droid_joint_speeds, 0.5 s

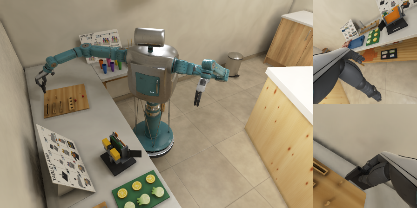R joints 106 89 -105 58 75 -46 30, 414 -792 144, 4 -6 -100, 62 -78 7, 0, tips 15 42 124, 23 54 125, 6 55 125. L joints 131 110 -80 136 95 -93 27, 309 420 302, 0 0 -100, -100 0 0, 96, tips 15 12 123, 21 -106 124, 4 -106 125. Torso joints 285. Base. Camera 1357 493 1129, -71 -24 -66, -34 94 3

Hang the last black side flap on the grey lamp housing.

[0.00, 0.00, 0.00, 0.00, 0.01, 0.00, 0.00, 1.00, 0.000, 0.000, 0.000, 0.000, 0.000, 0.000, 0.000, 0.000, 0.000, 0.00, 0.00, 0.00, 0.00, 0.00, 0.00, 0.00, 0.00, 0.000, 0.000, 0.000, 0.000, 0.000, 0.000, 0.000, 0.000, 0.000, 0.000, 0.065, 0.144, -0.129]
